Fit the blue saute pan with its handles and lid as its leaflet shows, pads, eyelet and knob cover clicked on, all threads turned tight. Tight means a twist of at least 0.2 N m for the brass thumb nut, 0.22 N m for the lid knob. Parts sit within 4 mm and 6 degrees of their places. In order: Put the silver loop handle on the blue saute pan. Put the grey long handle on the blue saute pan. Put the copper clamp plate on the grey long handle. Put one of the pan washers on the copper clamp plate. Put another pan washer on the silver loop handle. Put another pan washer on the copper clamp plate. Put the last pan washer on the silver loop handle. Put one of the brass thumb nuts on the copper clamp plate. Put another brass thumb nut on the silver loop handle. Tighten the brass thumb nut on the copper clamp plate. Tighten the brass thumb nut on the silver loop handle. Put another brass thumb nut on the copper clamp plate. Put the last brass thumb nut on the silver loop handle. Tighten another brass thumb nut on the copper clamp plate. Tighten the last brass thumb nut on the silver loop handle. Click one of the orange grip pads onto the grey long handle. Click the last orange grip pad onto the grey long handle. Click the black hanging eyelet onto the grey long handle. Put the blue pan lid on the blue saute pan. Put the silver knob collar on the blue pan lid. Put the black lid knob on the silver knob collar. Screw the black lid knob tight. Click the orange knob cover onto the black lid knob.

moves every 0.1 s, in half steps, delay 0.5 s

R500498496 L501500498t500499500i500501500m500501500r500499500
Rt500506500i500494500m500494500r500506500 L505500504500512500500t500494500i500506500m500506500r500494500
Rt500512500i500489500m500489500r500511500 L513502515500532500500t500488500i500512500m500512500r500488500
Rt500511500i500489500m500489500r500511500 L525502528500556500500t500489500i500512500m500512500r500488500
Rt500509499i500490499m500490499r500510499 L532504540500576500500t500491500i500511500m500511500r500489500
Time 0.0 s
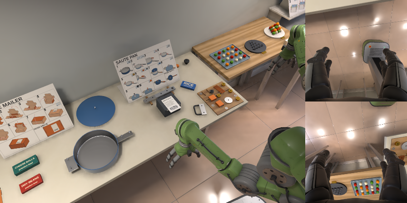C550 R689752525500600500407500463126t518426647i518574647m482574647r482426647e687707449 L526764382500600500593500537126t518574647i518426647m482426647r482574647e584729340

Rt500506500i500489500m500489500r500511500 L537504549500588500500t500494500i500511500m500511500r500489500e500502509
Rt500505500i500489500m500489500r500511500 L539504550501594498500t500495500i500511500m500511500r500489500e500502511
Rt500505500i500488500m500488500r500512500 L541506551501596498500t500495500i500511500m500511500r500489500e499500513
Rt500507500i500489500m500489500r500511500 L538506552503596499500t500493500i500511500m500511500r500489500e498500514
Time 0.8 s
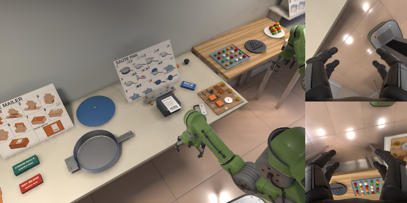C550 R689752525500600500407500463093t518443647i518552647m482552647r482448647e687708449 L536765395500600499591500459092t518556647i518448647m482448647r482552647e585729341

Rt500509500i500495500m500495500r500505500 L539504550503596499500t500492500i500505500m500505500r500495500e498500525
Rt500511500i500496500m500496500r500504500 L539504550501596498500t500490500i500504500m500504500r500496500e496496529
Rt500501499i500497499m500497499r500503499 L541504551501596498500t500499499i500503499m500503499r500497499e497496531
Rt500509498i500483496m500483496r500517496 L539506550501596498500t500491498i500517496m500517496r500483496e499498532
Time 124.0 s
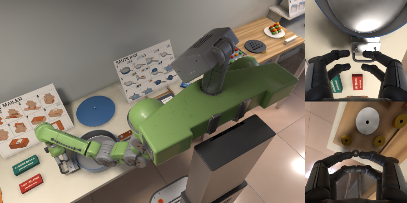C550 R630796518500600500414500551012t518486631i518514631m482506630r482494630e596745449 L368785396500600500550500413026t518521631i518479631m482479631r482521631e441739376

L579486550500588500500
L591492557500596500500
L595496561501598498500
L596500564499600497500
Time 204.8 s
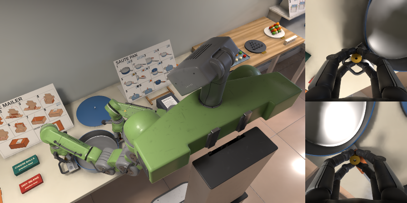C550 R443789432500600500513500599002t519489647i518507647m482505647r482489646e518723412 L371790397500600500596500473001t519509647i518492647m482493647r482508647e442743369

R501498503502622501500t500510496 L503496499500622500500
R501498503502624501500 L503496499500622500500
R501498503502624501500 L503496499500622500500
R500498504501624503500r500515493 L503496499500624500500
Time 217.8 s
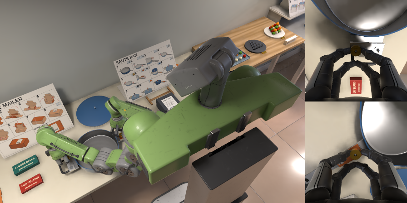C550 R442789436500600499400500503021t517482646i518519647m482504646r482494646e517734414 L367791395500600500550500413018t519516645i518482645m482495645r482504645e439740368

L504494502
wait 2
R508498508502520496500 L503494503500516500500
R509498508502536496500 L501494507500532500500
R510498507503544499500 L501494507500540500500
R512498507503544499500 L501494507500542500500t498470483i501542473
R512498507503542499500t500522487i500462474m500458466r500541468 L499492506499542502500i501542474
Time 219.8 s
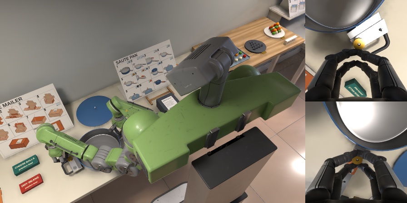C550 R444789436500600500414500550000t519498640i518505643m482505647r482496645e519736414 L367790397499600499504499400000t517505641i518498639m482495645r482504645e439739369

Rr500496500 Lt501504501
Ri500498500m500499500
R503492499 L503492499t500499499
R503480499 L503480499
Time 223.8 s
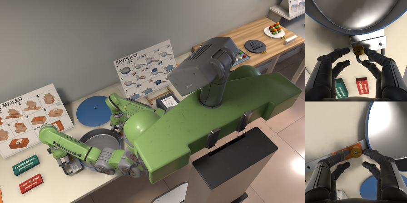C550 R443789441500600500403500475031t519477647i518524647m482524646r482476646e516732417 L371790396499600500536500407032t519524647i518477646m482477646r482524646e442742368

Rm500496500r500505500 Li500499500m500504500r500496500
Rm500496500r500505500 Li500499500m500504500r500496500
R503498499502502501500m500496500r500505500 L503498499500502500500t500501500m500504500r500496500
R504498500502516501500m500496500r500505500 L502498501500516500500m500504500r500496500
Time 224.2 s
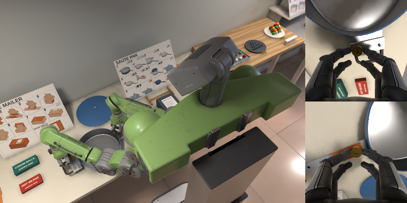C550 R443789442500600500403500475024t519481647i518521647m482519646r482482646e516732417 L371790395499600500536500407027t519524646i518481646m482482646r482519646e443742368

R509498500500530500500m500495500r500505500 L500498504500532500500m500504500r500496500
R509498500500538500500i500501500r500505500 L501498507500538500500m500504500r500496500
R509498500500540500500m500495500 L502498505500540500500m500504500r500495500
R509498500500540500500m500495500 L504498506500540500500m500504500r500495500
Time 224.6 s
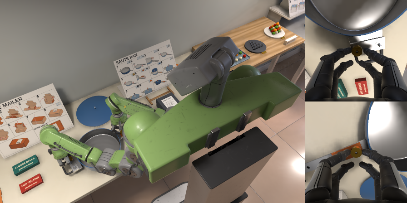C550 R443789442500600500403500475025t519480647i518521646m482515646r482488647e516732417 L371790395499600500536500407027t519524646i518482647m482486646r482514646e443742368

R510498498499540502500m500495500 L504496506500540500500i500501500m500502500r500498500
R510498498499540502500t500512496i500483495m500484492r500518491 L504496506500538500500t500492498i500513496m500511495r500489495
R510498498500536500500t500524489i500466484m500469479r500533478 L503498503500536500500t500480493i500529487m500526484r500474484
R507498499500522500500t500532482i500457473m500459466r500543464 L504498502500522500500t500470486i500541474m500538471r500462471
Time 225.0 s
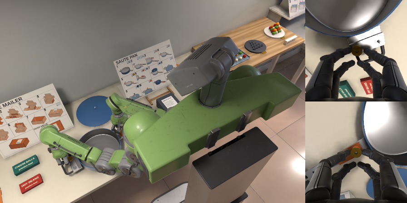C550 R443789442500600501400500492025t519480647i518521646m482510646r482494647e517733417 L371790396500600500519500402029t519525646i518481647m482491646r482510646e442741368

R504498500500508500500i500459474r500542465 L503498499t500470485i500543471m500540468r500460468
R503496499500502500500i500458474m500460468 Lt500470485i500543471m500540468r500460468
Rr500542466 Lm500540469
R503496499500504500500 L503496499500504500500
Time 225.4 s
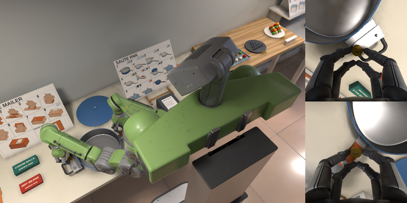C550 R445789441500600500402500522022t519481646i518520646m482507647r482495647e518734416 L371790397500600500490500401026t519524646i518482647m482493646r482506646e442741369

R504496500500516500500 L504496502500516500500
R507496499500530500500 L504496502500530500500
R508496497499538502500 L505496504502538501500
R508496497499538502500 L505496504499538502500
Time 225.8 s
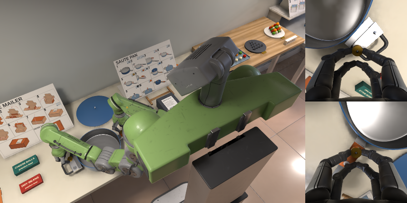C550 R445789441500600500405500531018t519483645i518518645m482505645r482496646e518735416 L371790398500600500480500402020t518520645i518485646m482496645r482505645e442741369

R505496498500526500500 L504496502499524502500
L503496499500510500500
R503496499 L503496499
hold
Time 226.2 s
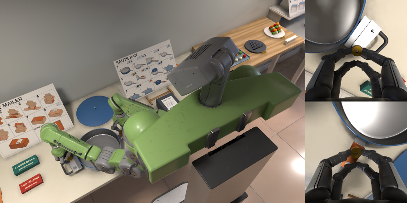C550 R446789441501600500411501545018t519483645i518518645m482505645r482496646e519735416 L371790398500600500466500406019t519519645i518485646m482496645r482505645e442740369

R503496499500502500500 L503496499500504500500
R505496498500516500500 L504496502500516500500
R506496496499530502500 L505496502500530500500
R508496497501538503500 L507496503500540500500
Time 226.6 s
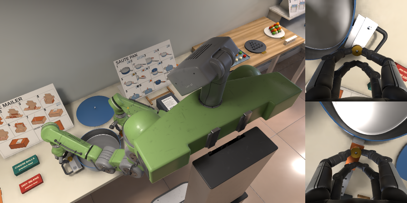C550 R447789441501600500418501557018t519483645i518518645m482505645r482496646e519736416 L372790399500600500453500412018t519519645i518485646m482496645r482505645e442740369

R506496496500538500500 L507498503500540500500
R505496498500524500500 L505498502500526500500
hold
hold
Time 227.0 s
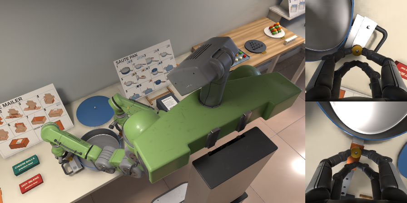C550 R447789440501600500423501563018t519483645i518518645m482505645r482496646e519736416 L372790399500600500447500415018t520519645i518485646m482496645r482505645e442740369

R503496499500502500500t500524488i500467482m500468478r500534476 Lt499479490i501534480m500532478r500468478
Rt500509497i500488496m500488494r500513494 Lt499492497i500513495m500512494r500488494
Rt500499500i500500501m500500501r500500501 Lt500501500i500500501m500500501r500500501
Rt500499500i500501500m500501500r500499500 Lt500501500i500499500m500499500r500501500
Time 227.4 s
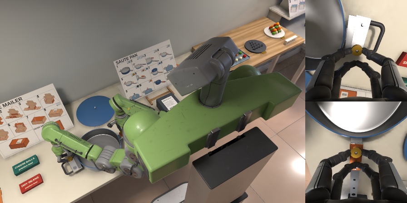C550 R448789440500600500437500578018t518483645i518518645m482505646r482496646e520737415 L372790400500600500430500428018t520519645i518485646m482496645r482505645e443740369

Rt500499499i500501499m500501499r500498499 Lt500501500i500499500m500499500r500501500
Rt500499499i500502499m500501499r500498499 Lt500502500i500499499m500499499r500501499
Rt500495500i500505500m500506500r500493500 Lt500506500i500495499m500494499r500506499
Rt500491500i500508500m500513500r500486500 Lt499508501i500494500m500487500r500513500
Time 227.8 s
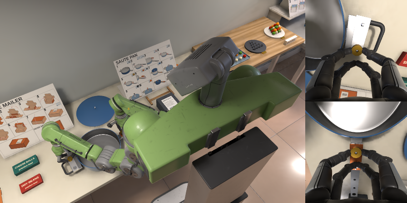C550 R447789440501600500437500578020t518482646i518518646m482507646r482496646e520737415 L372790400500600500430500428020t520520645i518484646m482495645r482505645e443740369

Rt500493501i500506501m500514501r500484501 Lt499505501m500485501r500515501
Rt500498501i500502501 Lt499501501
R503500499500496500500t500502501i500499501m500505500r500493500 L503494499t499498501
R499498502500474500500t500504500i500497500m500502500 L503478499t499496500m500497500r500503500
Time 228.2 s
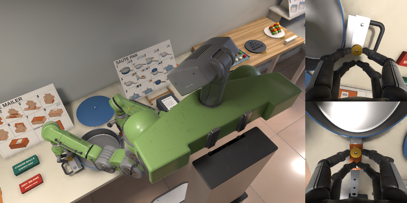C550 R447789440501600500438500578025t518479645i518521646m482509646r482493646e520737415 L372790400500600500430500429025t520522645i518482646m482493646r482508646e443740370

R498496505499452502500 L503462499
R495496507499440502500 L503456499m500499500
R496500505500436500500 L503458499t500499500
R494498504500436500500 L503472499
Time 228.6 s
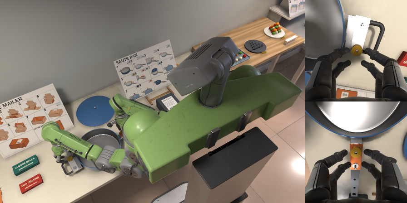C550 R447789440501600500437500578038t518473647i518527647m482522647r482478647e520737415 L372790400500600500430500429036t519528646i518477646m482478646r482522646e443740369

R494498504502438501500
R492498508502438501500r500505500
R490498509502436501500r500507499
R490498507499436502500r500510499
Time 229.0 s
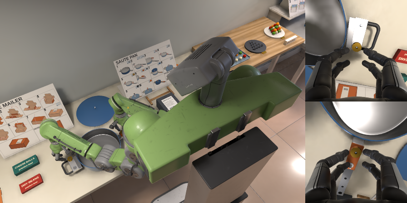C550 R446789441500600500415500552032t518476646i518524646m482523647r482476646e519736416 L372783400500600500430500429033t518525646i518476646m482476646r482524646e442738370

R491498505499440502500r500510498
R497500503500460500500r500507499
Rr500501500
Rr500497500
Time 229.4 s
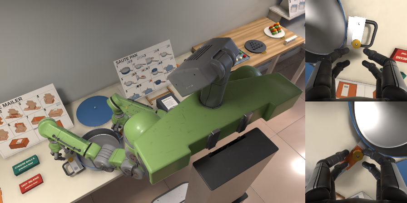C550 R444789441501600500400501509032t518476646i518524646m482523647r482470648e517734416 L372781400500600500430500429032t518524646i518476646m482476646r482524646e441737370

hold
Ri500501501r500497500
hold
R500498504t500504500i500496500m500495500r500504500
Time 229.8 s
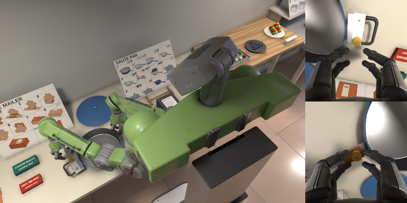C550 R443789442501600500403501475032t518476646i518524646m482523647r482480646e516732417 L372781400500600500430500429032t518524646i518476646m482476646r482524646e441737370

R495498515i500495500
R496498518t500504500i500495500m500495500
R500498511t500504500i500495500m500495500r500504500
Rt500504500i500501500m500495500r500504500
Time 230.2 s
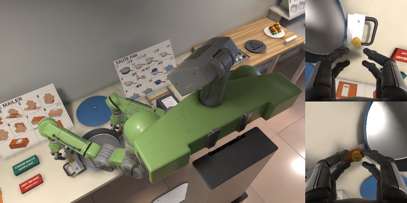C550 R443789442500600500403500475031t518476646i518523646m482523647r482476646e516732417 L372781400500600500430500429032t518524646i518476646m482476646r482524646e441737370

Rt500499500m500495500
Rt500499500m500495500r500504501
R503500499m500495500r500504501
Rm500495500r500504500
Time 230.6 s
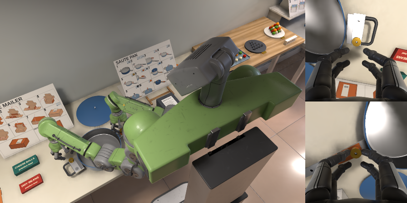C550 R442789444501600500403501475023t518480646i518520647m482519647r482480646e514730418 L372781400500600500430500429032t518524646i518476646m482476646r482524646e441737370

Rm500494500r500506500
R504498500502508501500m500494500r500506500
R507498499502524501500m500495500r500505500
R509498500500536500500r500506500
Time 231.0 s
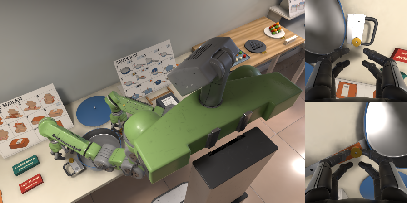C550 R442789444501600500403501475025t518480647i518521647m482513647r482484647e514730418 L372781400500600500430500429032t518524646i518476646m482476646r482524646e441737370

R511498500499538502500t500507498i500490497m500491496r500510496
R511498500499538502500t500520492i500472488m500474484r500526485
R509498500500540500500t500503499i500496499m500495498r500506498
R510498498500540500500t500513494i500479491m500478488r500522488
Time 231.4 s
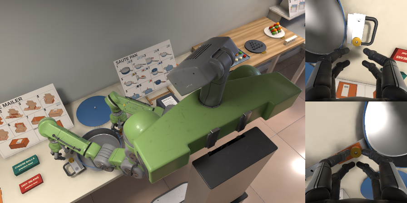C550 R442789444500600501402501479025t518480647i518521647m482506647r482490647e515730418 L372781400500600500430500429032t518524646i518476646m482476646r482524646e441737370

R510498498500540500500t501525487i500464480m500464474r500536475
R508498497500530500500t501532482i500456471m500457464r500543465
R505496498500516500500i500457472m500458465
hold
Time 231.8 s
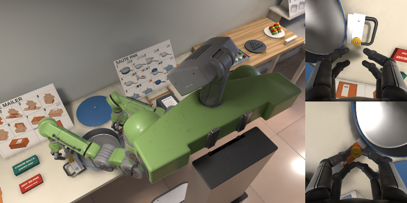C550 R443789444500600500400500507020t518482646i518518646m482504646r482494646e516732418 L372781400500600500430500429032t518524646i518476646m482476646r482524646e441737370

Rr500542466
R503496499
hold
hold
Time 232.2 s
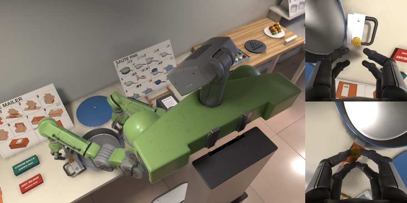C550 R444789444500600500405500531019t518483645i518518646m482504646r482494646e517733418 L372781400500600500430500429032t518524646i518476646m482476646r482524646e441737370

R503494499
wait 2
R505494498500516500500
R508494497500534500500
R510494498499542502500
R508494497499538502500
R508494497500524500500
R505494498500510500500
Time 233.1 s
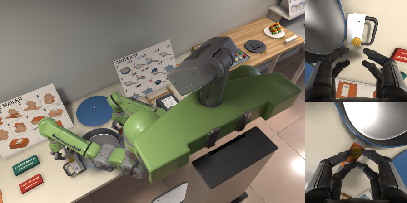C550 R444789444500600500405500531019t518483645i518518646m482504646r482495646e517733418 L372781400500600500430500429032t518524646i518476646m482476646r482524646e441737370

hold
hold
R505494498500518500500
R508494497500534500500
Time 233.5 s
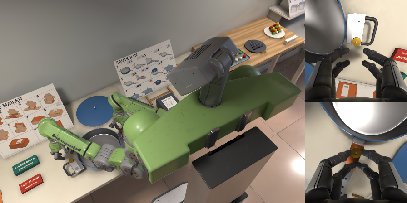C550 R445789444500600500416500554019t518483645i518518646m482504646r482495646e518734417 L372781400500600500430500429032t518524646i518476646m482476646r482524646e441737370

R509494495499540502500
R509496495499538502500
R506496496500524500500
R505494498500510500500
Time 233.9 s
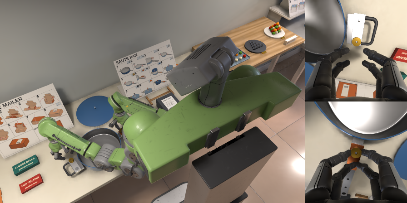C550 R445789444500600500418500557019t518483645i518518646m482504646r482495646e518735417 L372781400500600500430500429032t518524646i518476646m482476646r482524646e441737370

hold
hold
Rt501516493i499476489m500476486r500524486
Rt500501500i500499500m500499500r500501500
